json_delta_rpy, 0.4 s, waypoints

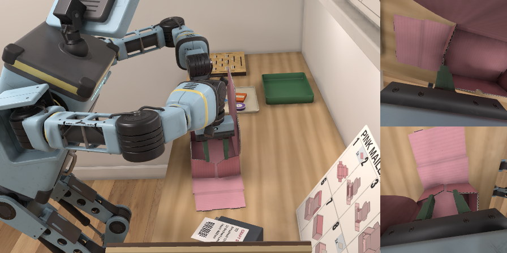R 528 -111 79, 3 0 -100, -99 -13 -3, 45. L 478 111 80, 0 0 -100, 9 -100 0, 0. Base. Camera 576 -1161 764, -10 87 -48, 99 7 -8

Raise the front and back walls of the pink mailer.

{"right": {"position": {"x": -2.0, "y": -0.3, "z": -12.0}, "rotation": {"roll": -0.1, "pitch": 0.8, "yaw": 0.0}, "grip": 0.42}, "left": {"position": {"x": 7.3, "y": 49.2, "z": 6.4}, "rotation": {"roll": 0.1, "pitch": 0.0, "yaw": 0.1}}, "base": {"forward": -0.1, "left": -0.1, "turn_left": 0.0}}
